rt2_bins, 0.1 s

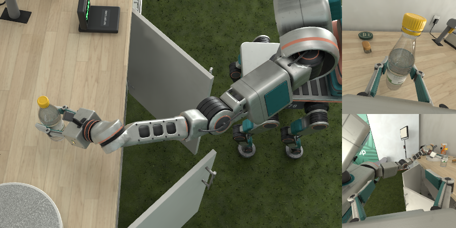R 416 -61 1149, -2 100 -7, 100 3 8, 144. L 943 513 1007, 81 -40 -43, -45 -89 0, 59. Camera 600 1116 2196, -2 -47 -88, -100 -2 3

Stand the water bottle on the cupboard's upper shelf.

0 128 128 128 128 128 128 0 122 129 135 128 128 128 163
